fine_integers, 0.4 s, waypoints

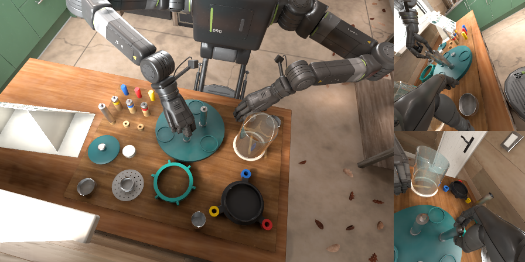R 513 -75 130, -1 0 -100, 72 69 -1, 14, tips 12 33 124, 25 62 125, 6 60 124, -10 41 59, -21 40 54. L 356 145 63, 0 0 -100, -39 92 0, 96, tips 15 12 123, 21 -106 124, 4 -106 125, -13 -107 122, -28 -104 102. Base. Camera 828 25 755, -44 -8 -89, -21 98 1
51302,-7473,13029,-12293,-28827,77,1351,1154,3277,12417,2496,6241,12542,603,6017,12447,-955,4059,5900,-2121,3991,5370,35624,14528,6347,6280,-30766,-18,9600,1507,1199,12309,2107,-10566,12423,399,-10620,12530,-1252,-10689,12155,-2812,-10439,10221,0,0,0

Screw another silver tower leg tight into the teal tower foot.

51283,-7285,13030,-21812,-22560,110,47,2049,5975,11322,2139,4741,11985,549,5064,11958,-1006,4195,5644,-2142,4167,5065,35640,14536,6331,6281,-30766,-12,9600,1507,1199,12309,2107,-10566,12423,399,-10620,12530,-1252,-10689,12155,-2812,-10439,10221,8,12,2
